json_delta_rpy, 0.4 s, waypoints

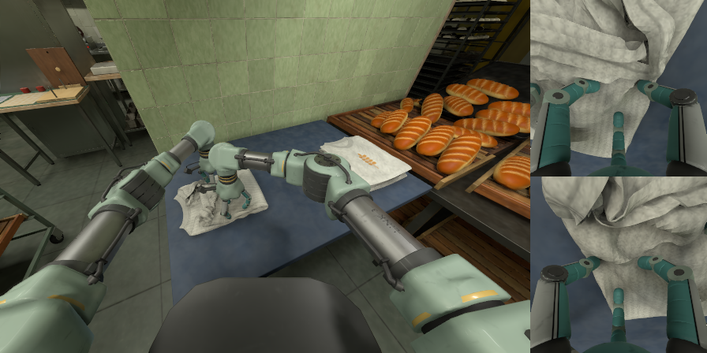R 524 119 29, 1 0 -100, 95 -33 0, 62, tips 0 -39 147, 34 20 147, -34 19 147. L 657 214 29, 0 0 -100, 33 94 0, 62, tips 0 39 147, 33 -20 146, -34 -20 147. Base. Head 0 42. Camera 111 1 564, 74 0 -67, 0 -100 0

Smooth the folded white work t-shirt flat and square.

{"right": {"position": {"x": -14.0, "y": 26.2, "z": -1.2}, "rotation": {"roll": -0.3, "pitch": -0.2, "yaw": -0.1}, "thumb": {"thumb_x": 0.0, "thumb_y": 0.0, "thumb_z": 0.1}, "index": {"index_x": 0.0, "index_y": -0.2, "index_z": 0.1}, "middle": {"middle_x": -0.5, "middle_y": 0.4, "middle_z": -0.1}}, "left": {"position": {"x": -8.8, "y": 23.6, "z": -1.6}, "rotation": {"roll": 0.1, "pitch": 0.0, "yaw": 0.1}, "thumb": {"thumb_x": 0.0, "thumb_y": 0.4, "thumb_z": -0.1}, "index": {"index_x": 1.3, "index_y": -0.4, "index_z": 0.0}, "middle": {"middle_x": -0.6, "middle_y": -0.1, "middle_z": -0.2}}, "base": {"forward": 0.1, "left": -0.1, "turn_left": 0.0}}
